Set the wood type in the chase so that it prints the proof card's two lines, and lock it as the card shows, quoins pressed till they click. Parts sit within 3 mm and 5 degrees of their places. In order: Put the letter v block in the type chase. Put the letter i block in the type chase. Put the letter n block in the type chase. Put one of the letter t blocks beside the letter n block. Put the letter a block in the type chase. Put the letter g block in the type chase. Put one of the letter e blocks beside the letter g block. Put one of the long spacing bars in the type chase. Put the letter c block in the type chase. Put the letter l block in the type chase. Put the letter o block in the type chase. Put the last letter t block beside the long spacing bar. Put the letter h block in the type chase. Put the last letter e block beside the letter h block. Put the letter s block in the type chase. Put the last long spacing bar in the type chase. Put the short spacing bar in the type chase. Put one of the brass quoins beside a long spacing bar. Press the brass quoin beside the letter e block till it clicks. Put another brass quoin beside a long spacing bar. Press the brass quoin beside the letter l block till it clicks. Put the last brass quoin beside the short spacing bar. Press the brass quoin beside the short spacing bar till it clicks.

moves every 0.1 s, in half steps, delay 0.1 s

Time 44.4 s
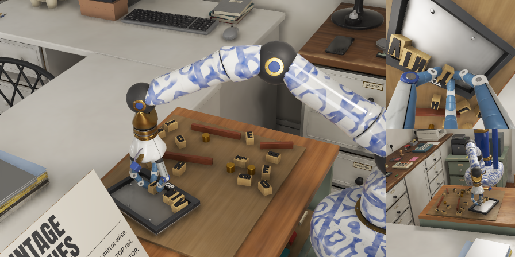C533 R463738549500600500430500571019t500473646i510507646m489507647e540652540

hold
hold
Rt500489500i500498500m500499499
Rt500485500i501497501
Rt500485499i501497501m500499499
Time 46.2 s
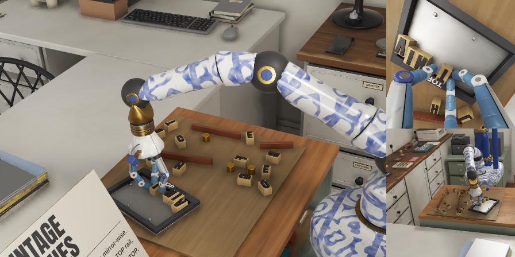C533 R463737549512596476432526569024t500463647i510506646m490506647e535665546

R517500488478502490500
R529502476
R527500475
R517500484
R507502494
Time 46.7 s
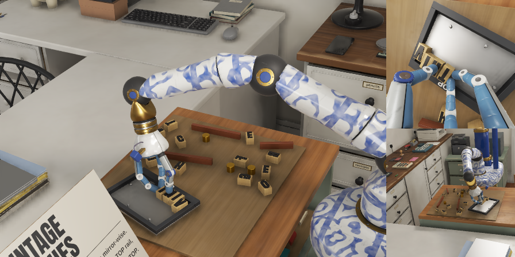C533 R469737545515594470433531568024t500463647i510506646m490506647e537662548

hold
R497500501m499498499
R495498502i501499501m499497499
R496498503i501499500m499498499
Rm500501500
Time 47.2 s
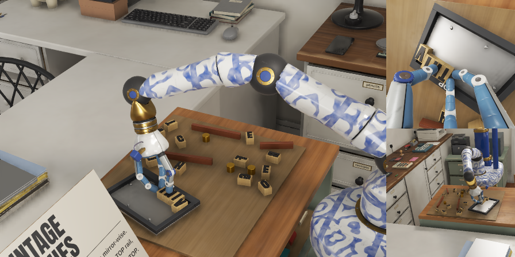C533 R468737545515594470433532568024t500463647i511505647m489504646e537663548

hold
Ri500501500
R500500500502500501500
R500486500507500508500e516470503
R500474504514500513500
R500476524512502512500
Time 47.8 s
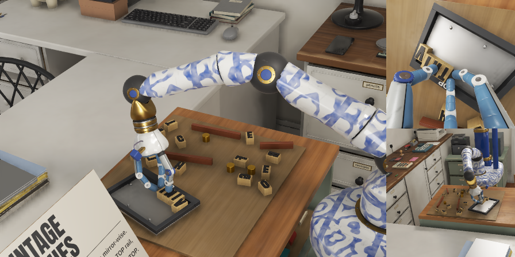C533 R468734545511596474432527569025t500463647i510506647m490506646e540657548

R497490549507506512500
R495498580507508514500
R496500598509510518500
R493502607511510519500
R494502610509510518500
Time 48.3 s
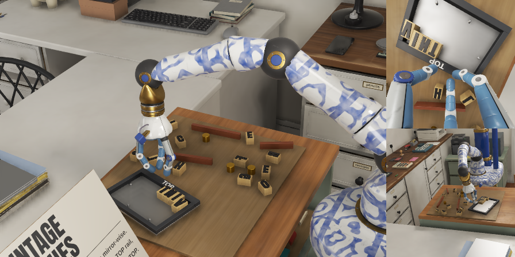C533 R466732565496598482435511575025t500463647i510506647m490506646e545655554

R494502610508510520500
R494502610510510520500
R495504608510512520500
R495504608508512521500
R494502610508510521500
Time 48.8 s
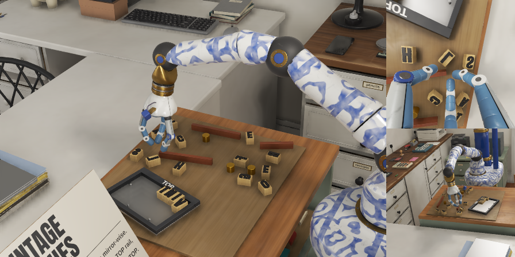C533 R463732595477597491442494581025t500463647i510506647m490506646e549662565

R494504606508510520500
R495510586506508516500
R496514560505506513500
R496512531
hold
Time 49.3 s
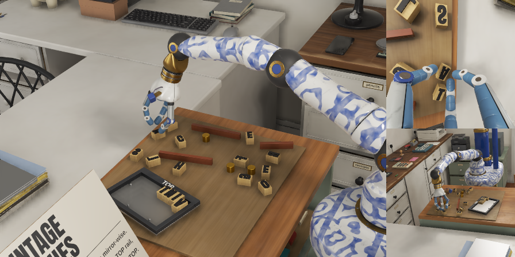C533 R462733619462593498450482585025t500463647i510506647m490506646e550673571

hold
hold
R498512495500502500500
R495522491
R497528492
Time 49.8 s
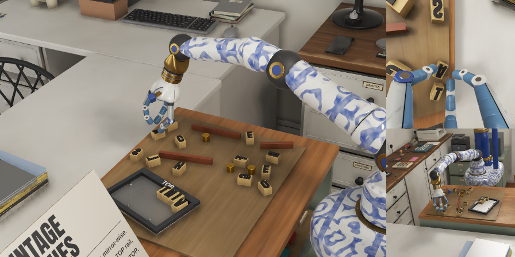C533 R461735618462593498451482585025t500463647i510506647m490506646e550673571

R500530496
R501522498
R502514496
hold
R500506500t500498500
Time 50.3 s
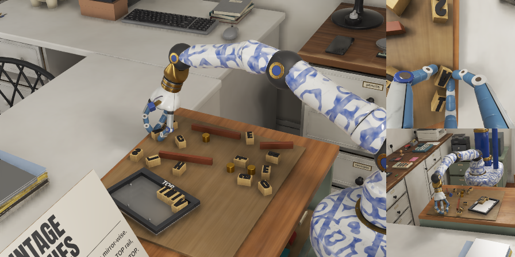C533 R461740617462593498451481585024t500464646i510506647m490506646e550673571

Rt500497500
Rt500496500
Rt500507501
Rt500512501
hold
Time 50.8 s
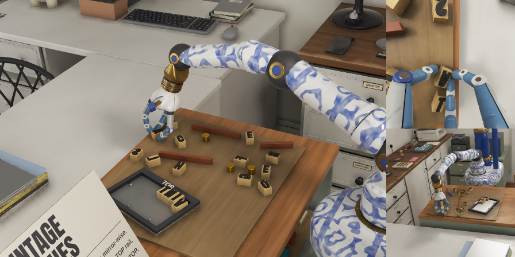C533 R461740617462593498451482585023t500465647i510506647m490506646e550673571

hold
Ri500498500m500499501
Ri499497500m500498501
Ri499495500m500497501
Ri499494499m500496500
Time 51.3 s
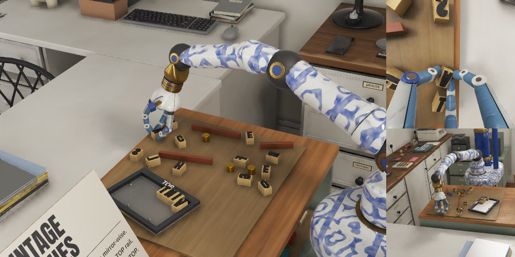C533 R461740617462593498451482585020t500471648i510507647m490507647e550673571

Ri499494498m501495498
Ri498494497m501495497
hold
hold
hold
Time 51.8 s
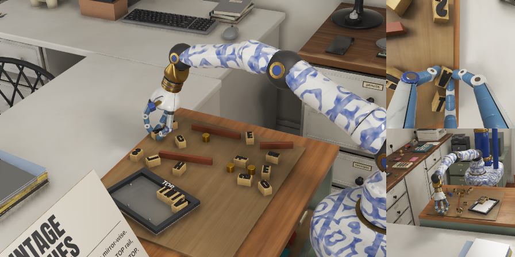C533 R461740617462593498451482585018t500470648i510505646m490505646e550673571

R500494500
R500482500
R500466500
R499458497
R499464475500498500500
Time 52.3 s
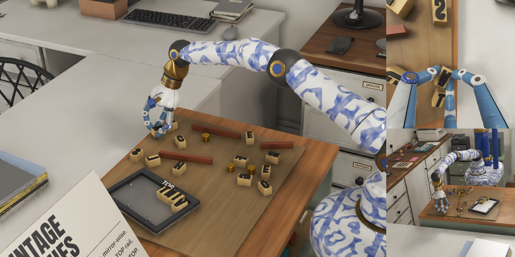C533 R461735617462593498451481585018t500470648i510504646m490504646e550670571

R498478448500496500500
R495488418500492500500
R494496395498488499500e520432472
R493500384498488499500e517440468
R494500382498488499500
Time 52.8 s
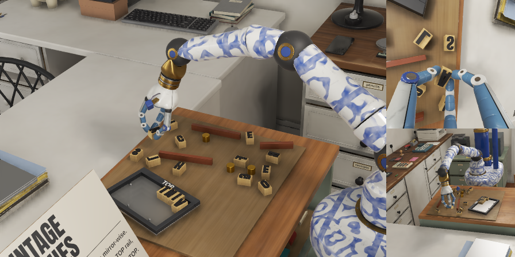C533 R460730597462593496445481582018t500470648i510504646m490504646e555653564

R493500384498488499500
R495502385498486499500
R495502385498486499500
R495502389498488499500
R496506410500490500500
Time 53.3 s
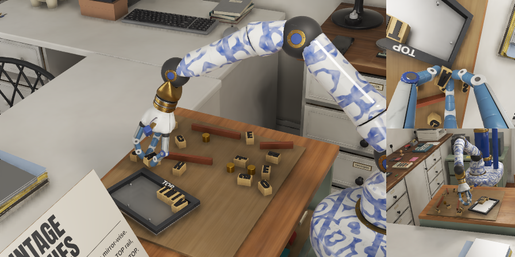C533 R459730564463593491436482575018t500470648i510504646m490504646e555642552

R496510434500494500500
R498508468498496499500
R500504491
R500502500
hold
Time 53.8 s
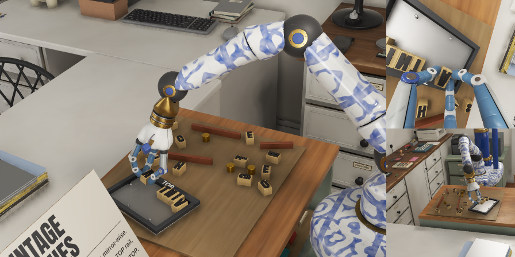C533 R458731553464593489433482572018t500470648i510504646m490504646e554641549

R500504500499500497500
R494516499492498489500
R491530496484498482500
R495536497487498485500
R498532499
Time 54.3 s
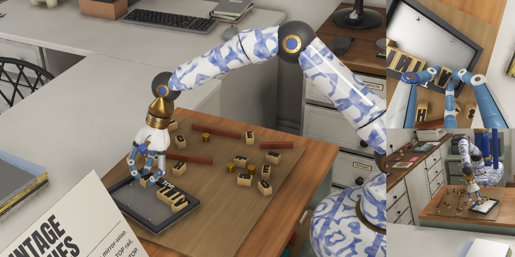C533 R457735552473595482431494572018t500470648i510504646m490504646e549649552

R500522500
R500514500
hold
hold
Rt500484499i501503501m500504501
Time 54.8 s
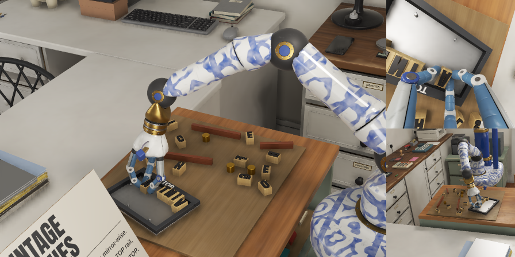C533 R457739552474595481430495572018t500470648i510504646m490504646e548650552

Rt500486498i502505502m500505502
Rt500486498i502506502m499505502
Rt500490499i501501501m500500501
Rt500499501i499498500m499498500
Rt500503502i499497499m499495499
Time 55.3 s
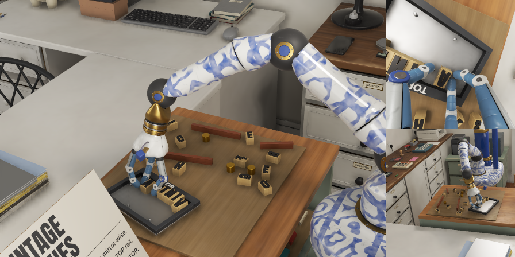C533 R457739552474595481431495572032t500455646i511508648m490508647e548650552

Rm499494498
Rm500499499
Rt500502500m500502500
Rt500502501
hold
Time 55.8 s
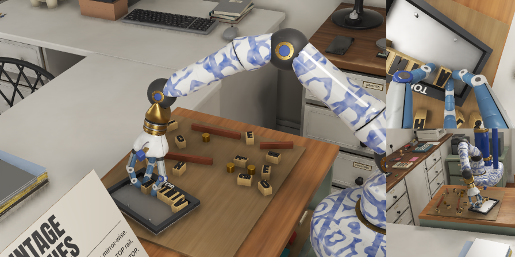C533 R457739552474595481430495572027t500458648i510506647m490505646e548650552

Rt500502501
R499500502
R498482504
R495462506504500497500
R479468521519502487500
R463490536534502479500
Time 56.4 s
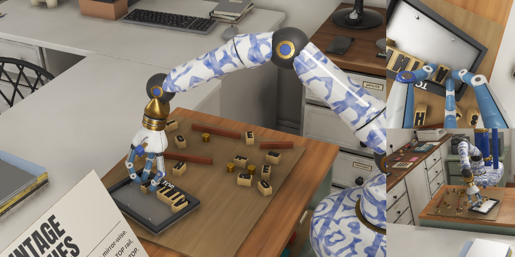C533 R456733553476596484431495572026t500460649i510506647m490505646e546650549

R460502534536502475500
R467506527532502480500
R482516516520502490500
R496526505
R508528497
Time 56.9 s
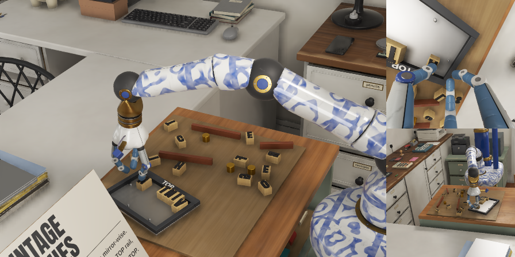C533 R449733560491599507430489571026t500460649i510506647m490505646e534663540

R516526494503500499500
R525524490
R535522488t500493502
R530520488
R522520491
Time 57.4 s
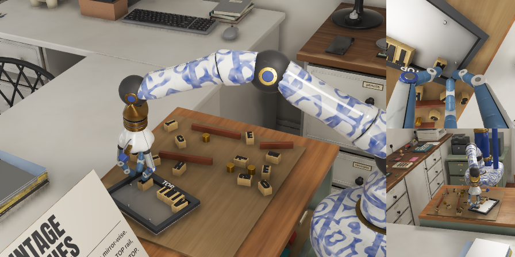C533 R456734557492599508431489571017t500473645i510506647m490505646e538654539

hold
R506518501
R499518506
R493508510
hold
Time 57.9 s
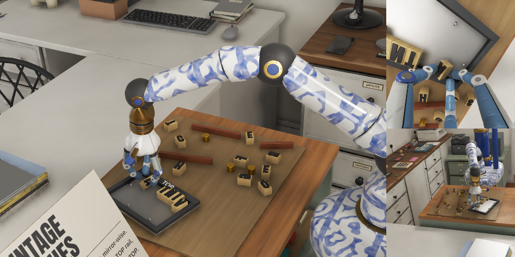C533 R457736557492599508430489571026t500461649i510506647m490505646e539653539

R499500502
hold
hold
R499494502
R496484503e506498507
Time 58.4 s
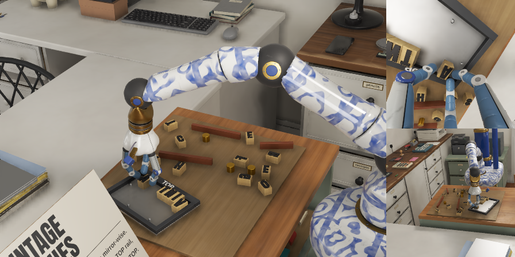C533 R456735557492599508430488571026t500460649i510506647m490505646e539653539

R496484503501500503500
R496492505
R479496517
R463500531501500503500
R461508535
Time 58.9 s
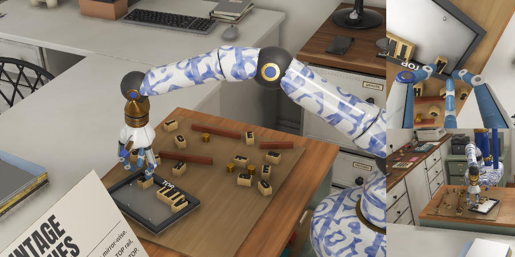C533 R451732561490599509430487571026t500460649i510506647m490505646e536658541

R471510528501502503500
R485520517
R497526505
R507520494
R513508486
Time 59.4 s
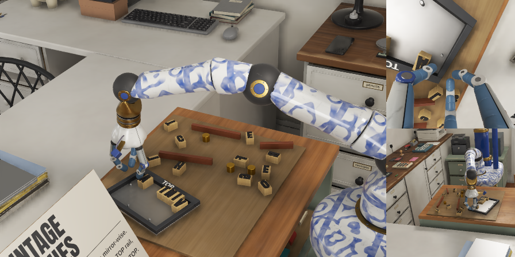C533 R448736564489599509431486571026t500460649i510506647m490505646e533665542

R519502483
R520500481
R520500481
R520500481
R520502481
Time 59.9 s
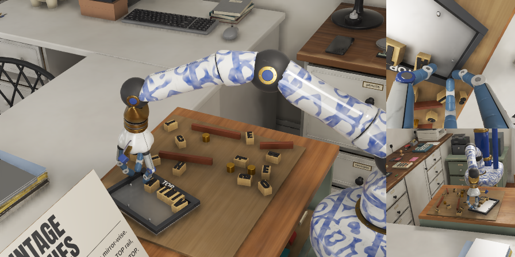C533 R453736560489599510431485571026t500460649i510506647m490505646e538655541

R520502481
R517502484
R512502488
R507502494
hold
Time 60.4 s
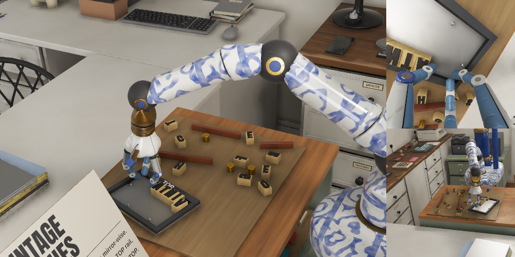C533 R457736556489599510431485571025t500461649i510506647m490505646e541651539

R496498503
R495496506
hold
hold
R498502499
hold
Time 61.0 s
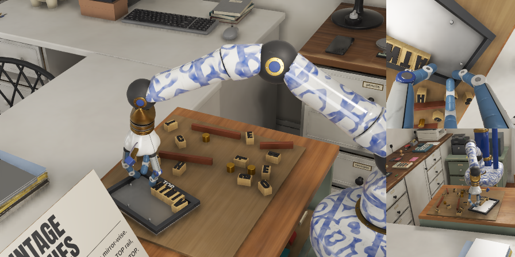C533 R456735557489599509431486571026t500461649i510506647m490505646e540651540

R500502500
R502500501
R499488502
R501478503500496500500
R525484499502476496500
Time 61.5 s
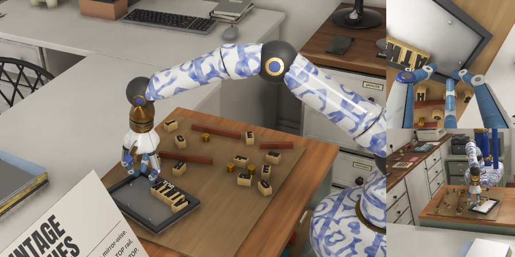C533 R456732557489599509430486570026t500461649i510506647m490505646e541651540

R553494496503454493500
R583496493502426490500
R606498491502404486500
R616500489502396486500
R617500487500394487500e586448525
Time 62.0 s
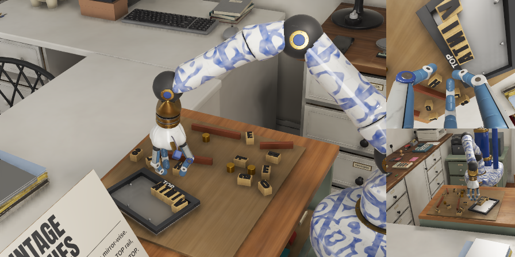C533 R480731555492599507400492504026t500461649i510506647m490505646e558635544

R619500488500394487500e585454522
R621500488499392488500
R619500488496392489500
R613502490496396489500
R593508491497416492500
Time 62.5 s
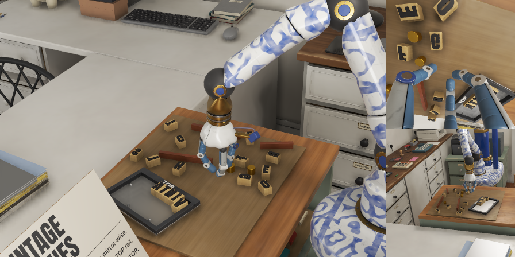C533 R515731552498600502450500414026t500461649i510506647m490505646e581623546

R568512492496440494500
R535508497498466495500
R511504501
hold
hold
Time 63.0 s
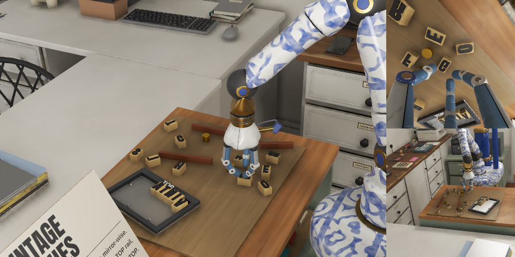C533 R522733551500600501469501405026t500461649i510506647m490505646e586622546

R505518503498500499500
R512532503
R509536504
R504532502
R501522503
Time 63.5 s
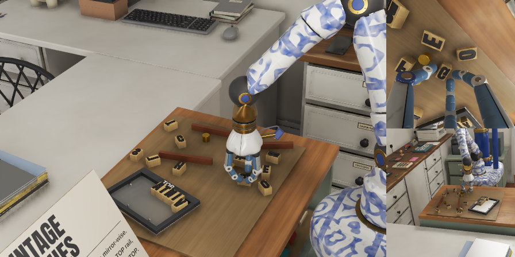C533 R523739552500600500469500405026t500461649i510506647m490505646e584624549

R502514505
hold
hold
hold
Rt500510498
Rt500511498
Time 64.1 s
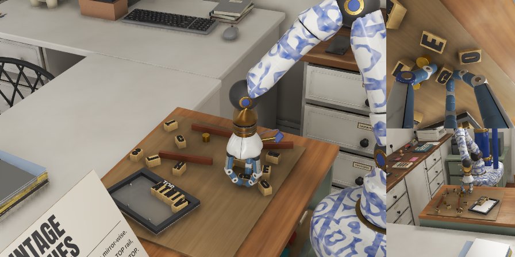C533 R524741553500600500469500405025t500461649i510506647m490505646e583624550

hold
hold
Rt500504499m501500501
Rt500506498
Rt500507497i500499500
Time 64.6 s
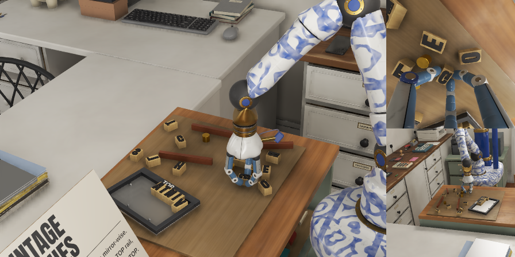C533 R524741553500600500469500405019t500471647i510507647m490507647e583624550

Rt500506497
Rt500506497i500496499m501497499
Rt500504497i500495498m501496497
hold
hold
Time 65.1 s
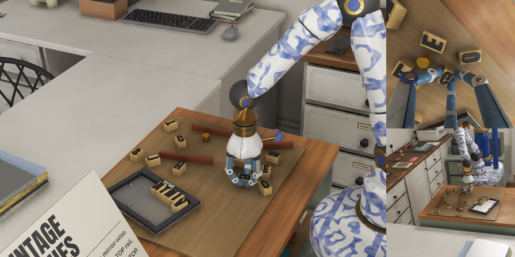C533 R524741553500600500469500405018t500472645i511506647m491507646e583624550

R500490500
R500478500
R500466500
R496460500500504500500
R473468501500522500500
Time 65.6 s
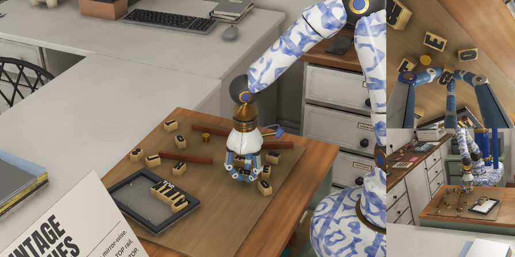C533 R523735553500600500469500405018t500472645i511506646m491507646e587622546

R446478506500546500500
R412492509500574500500
R387500509500598500500e418542519
R377504508501606498500e407550514
R376504510502606501500
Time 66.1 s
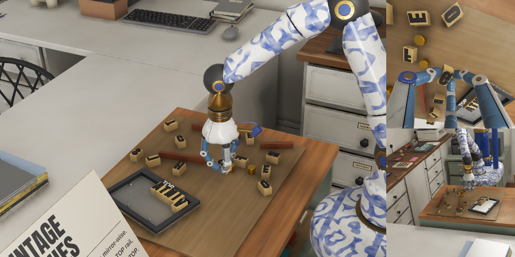C533 R502730554501600500418500443018t500472645i511506646m491507646e569630549

R376504510502608501500
R375506507502608501500
R376506510504606502500
R379504509504604502500
R402508507503586504500
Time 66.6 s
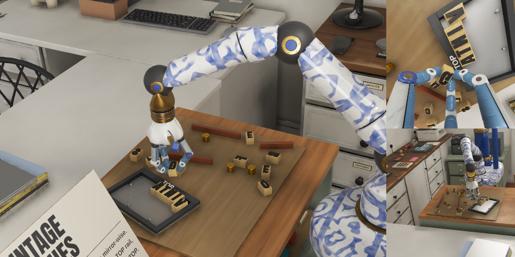C533 R467730556502600499409502540018t500472645i511506646m491507646e541652544

R431514505503560504500
R463510503503532504500
hold
R499502502501502503500
hold
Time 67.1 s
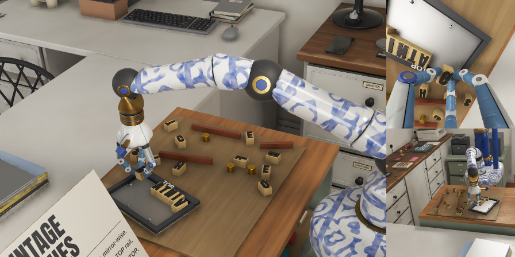C533 R455731557500600500430500572018t500472645i511506646m491507646e534663541

R500504500501500503500
R503514499506502510500
R505526498510504516500
R505530498507502512500
R504528502
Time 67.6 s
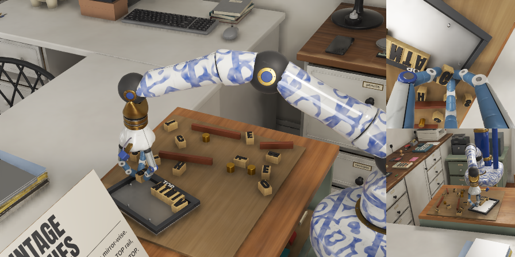C533 R455736557492600505432491573018t500472645i511506646m491506646e538655540

R503522504
R504514502
hold
hold
R500504500
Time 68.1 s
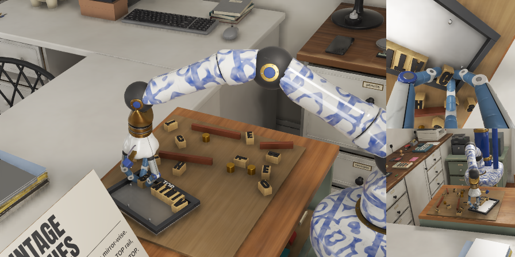C533 R456739557491600505432491573018t500472645i511506646m491507645e538655541

hold
Rt500495501i499500501m499499502
Rt500492500m498498502
Rt500490500i498500501m498497502
Rt500495500i499500500m499499501
Rt500500501m501501500
Rt500503501m502502499
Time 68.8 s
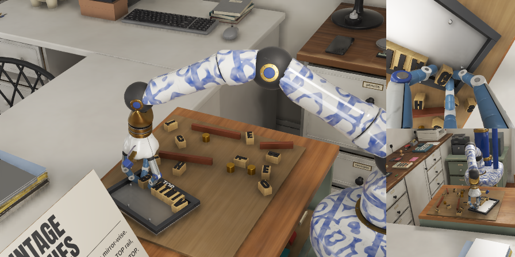C533 R456739557491600505432491573024t500463645i509506647m489505648e538655541

Rt500502501i501500500m501501499
Rt500500501
Rt500498501
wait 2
R499486502t500499500
R496472505
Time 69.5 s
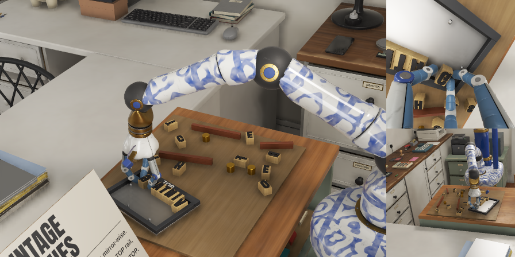C533 R455738557491600505432491573024t500463647i510506647m490506647e538655541

R496470503
R496476505
R484486519504498502500
R471496533506498501500
R467506533506498501500
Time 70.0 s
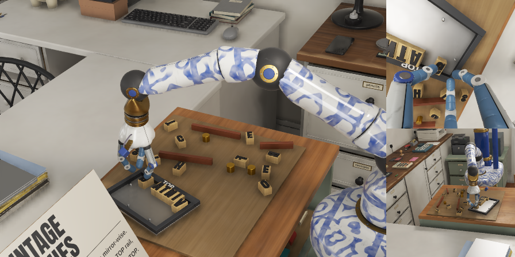C533 R452732561491599507431489572024t500463647i510506647m490506647e536659541

R471512528505498503500
R483518516
R496524503
R508518493
R515508487
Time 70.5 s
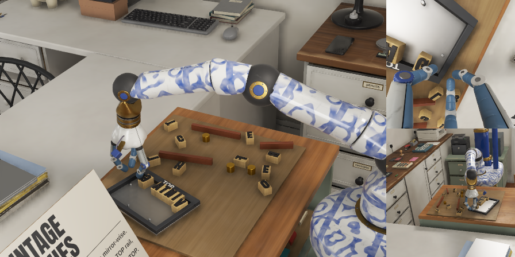C533 R448736565490599509431486571024t500463647i510506647m490506647e533665541

R521502479e521460501
R525502474
R523500480
R515500487
R507502494
